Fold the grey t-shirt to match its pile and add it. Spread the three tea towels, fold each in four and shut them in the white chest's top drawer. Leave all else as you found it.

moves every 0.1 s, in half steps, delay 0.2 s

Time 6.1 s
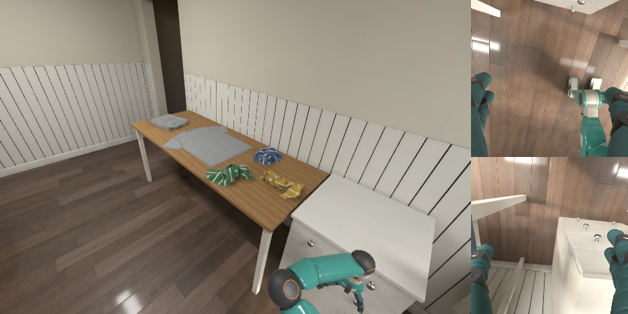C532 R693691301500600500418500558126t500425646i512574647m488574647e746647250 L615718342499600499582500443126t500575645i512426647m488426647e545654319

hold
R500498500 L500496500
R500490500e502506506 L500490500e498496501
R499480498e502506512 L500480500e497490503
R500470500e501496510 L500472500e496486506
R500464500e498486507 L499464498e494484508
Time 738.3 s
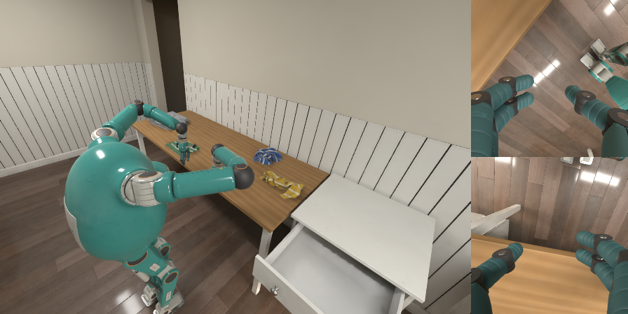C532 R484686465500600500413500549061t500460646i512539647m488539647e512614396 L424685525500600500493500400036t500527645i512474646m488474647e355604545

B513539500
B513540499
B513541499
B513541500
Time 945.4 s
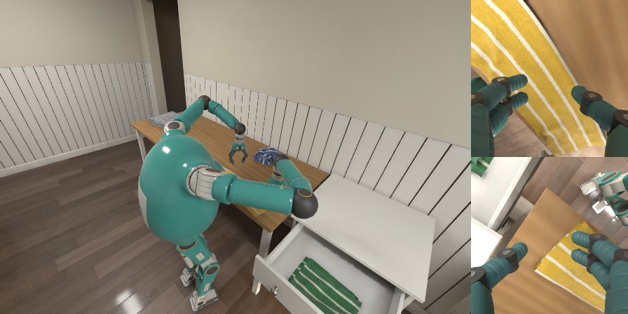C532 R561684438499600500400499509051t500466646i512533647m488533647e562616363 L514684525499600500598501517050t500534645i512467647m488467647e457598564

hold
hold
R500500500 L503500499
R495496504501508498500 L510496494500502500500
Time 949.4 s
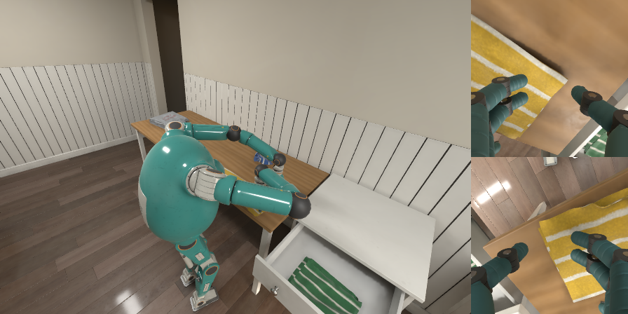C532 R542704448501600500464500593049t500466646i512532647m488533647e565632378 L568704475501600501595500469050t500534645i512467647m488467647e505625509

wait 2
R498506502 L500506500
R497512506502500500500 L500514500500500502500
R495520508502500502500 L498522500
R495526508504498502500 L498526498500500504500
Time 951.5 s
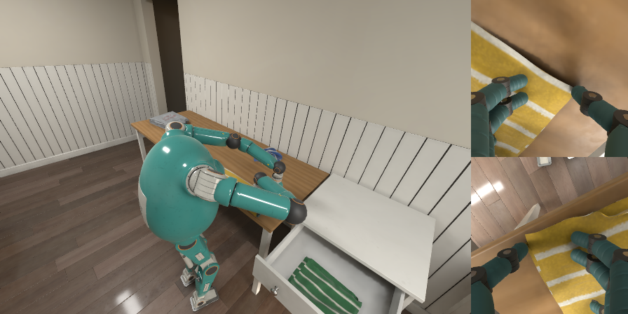C532 R540716451498600504463495593049t500466646i512532647m488533647e564640378 L567716474496600501595504469050t500534645i512467647m488467647e505634503

hold
R500502500 L500502500
R500504500 L500504500
R500506500 L498508500
R500506500 L498508500
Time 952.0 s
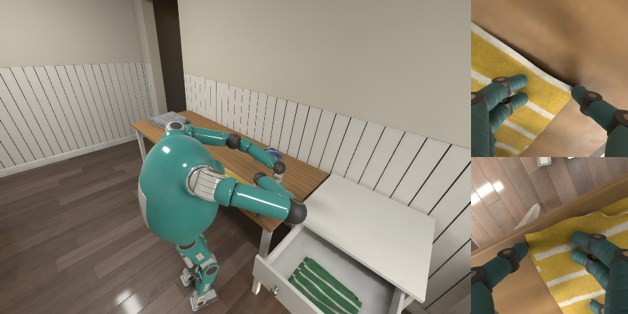C532 R540717451498600504463495593049t500466646i512532647m488533647e564641378 L567717474496600501595504469050t500534645i512467647m488467647e505634503

R500508500 L500508500
Lt500499500
R500506500i500501500 L498508500
hold
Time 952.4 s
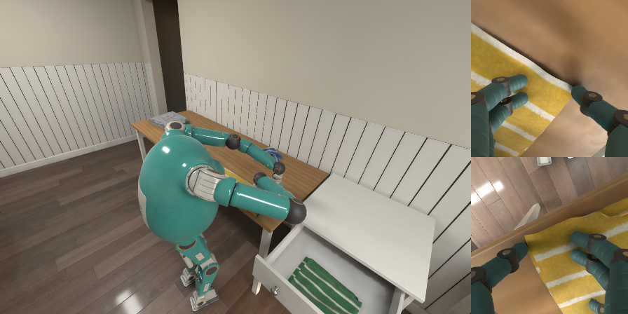C532 R540717451499600504463496593049t500466645i512532647m488533647e564641379 L567717474497600501595503469050t500534645i512467647m488467647e505635503

hold
Li500501500
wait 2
Rt500502500i500499500m500498500 L500506500502500504500t500498500i500502500m500502500
R500504498502500500500t500508499i500495499m500494499 Lt500493499i500506499m500506499
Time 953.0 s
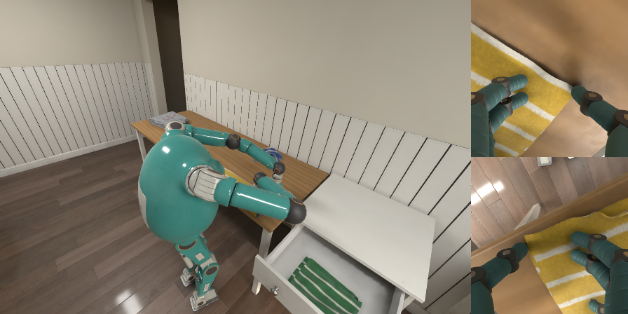C532 R540717451498600504463496593049t500466645i512532646m488532647e564641379 L567717474497600501595503469050t500534645i512467646m488467647e505635503

R500504498504500502500t500513497i500491498m500491498 L498506500502502504500t500488497i500509498m500510498
Rt500514497i500489498m500490498 L496506502502502504500t500486497i500510498m500510498
Rt500512498i500490499m500491499 L498504502502500504500t500488498i500509499m500509499
R500502500502500500500t500508499i500492499m500492499 Lt500491499i500508499m500507499
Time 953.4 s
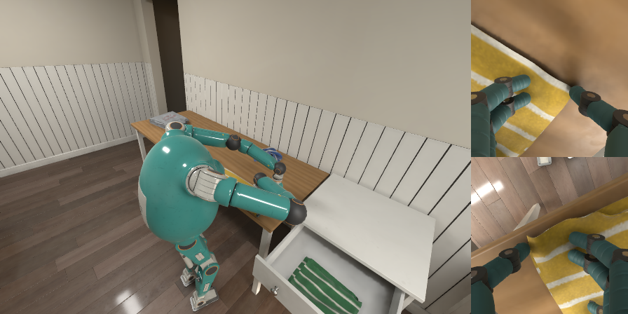C532 R540717451498600505463495593035t500474644i512527645m488526645e564641378 L568718474495600502595505468036t500527643i512474645m488474645e505635501

R500504498t500507499i500492499m500493499 L498502500500500502500t500493499i500507499m500507499
R500504498502500500500t500505499i500493499m500494499 L500504500500500502500t500494499i500507499m500507499
R500504500t500505499i500493499m500494499 L500506500t500495499i500506499m500506499
R500506500i500494500 L500508500502500502500t500496500i500506500m500506500
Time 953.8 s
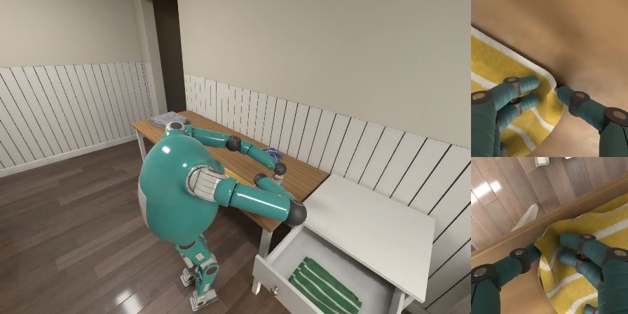C532 R540717451498600506463493593017t500484642i512519644m488518644e564641377 L567718474493600502595507469018t500516642i512481644m488481644e505636500

R500506498502500502500t500504500i500494500m500496500 Lt500496500i500505500m500505500
Rt500504500m500496500 L502506500500500502500i500505500m500505500
R500506496502500502500t500504499i500494499m500496499 L502508500500500502500t500496499i500506499m500506499
Rt500504499i500494499m500495499 L502508500502500502500t500496499i500506499
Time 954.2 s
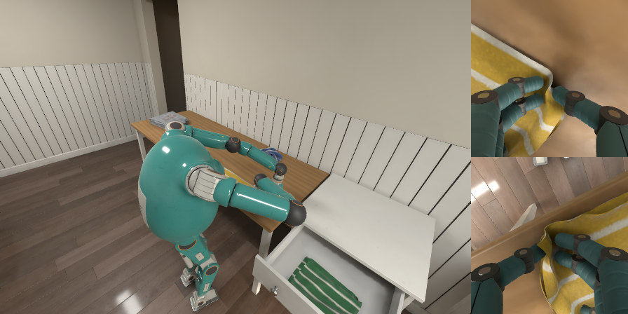C532 R540718451497600508463492593008t500489642i512514644m488513644e563641376 L567718474492600503595509469009t500512642i512485644m488486644e505637497

R500508496502500500500t500504499i500494499m500495499 L502508500502500502500t500496499i500506499m500506499
R500506496502500500500i500494499 L504506500502500504500t500496499
R500506496504500502500t500504499i500494499m500495499 Lt500495499i500506499
R500506496504498502500t500504499i500494499 L502506500502500504500m500506499
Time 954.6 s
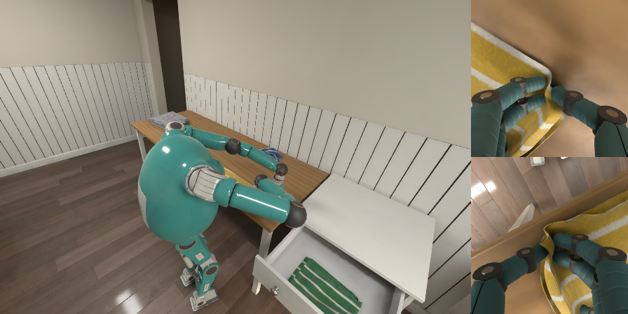C532 R540718451496599510463489592004t500491642i512512644m488511644e563641375 L567718474489599504594511469005t500510642i512487644m488488644e505639491

R500506496502500502500t500505499i500494499 L500506502
Rm500494498 Lt500495498i500507498m500506498
Rt500505498i500493498 Li500507498m500506498
R498508498t500506498
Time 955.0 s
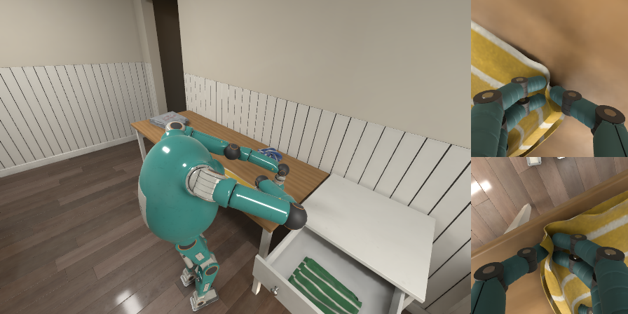C532 R540717451495599513463486592003t500491642i512511645m488511645e563641373 L567718474487599504594514469003t500509642i512489645m488489645e504641484

hold
Rm500494498 Lt500494498
R498504498i500493498m500493498 L502504502500502500500e502496518
R498498500498498500500 L502496502500502498500e508484547
R498488500496496500500i500493498 L500484504498502496500m500507498e509470571
R498474502492496497500i500493498 L497470506497504492500
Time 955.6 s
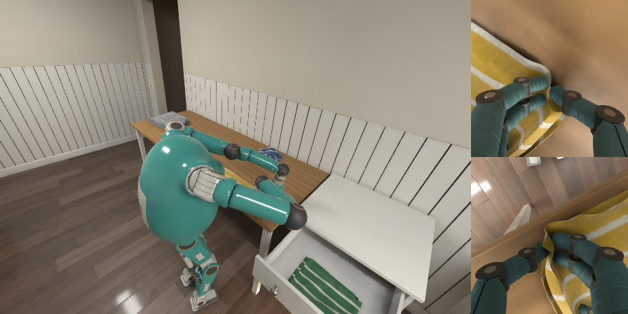C532 R540717451495599513463486592002t500492643i512511645m488510645e563641373 L567718474487599504594514469002t500509642i512490644m488489645e504640485

R495464506492496495500t500506498m500493498 L495462506497504492500i500505499
R493464505492494497500 L493460507497504492500t500494498
R493464505492494497500t500507497i500493497 L491460507497506492500i500506498
R491466507492496497500m500492497 L491462509497506494500m500507498
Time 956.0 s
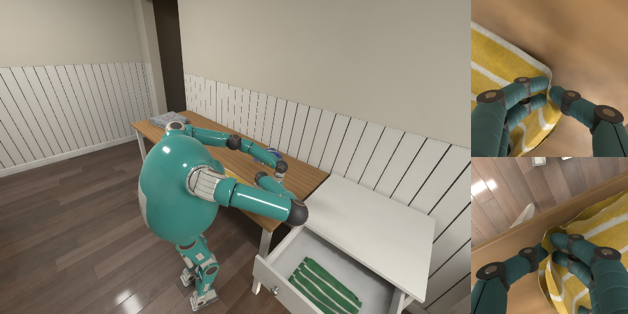C532 R539711451497600508460492591000t500492643i512509645m488509645e564637377 L566712475492600503594509466000t500508642i512491645m488490645e506630504

R491466511494496497500 L489462511497506494500t500493497
R489466511494496499500 L489464513497506494500
R489468509494496499500 L489466513498506496500i500507498m500508497
R491476507494496497500 L489478511498504498500
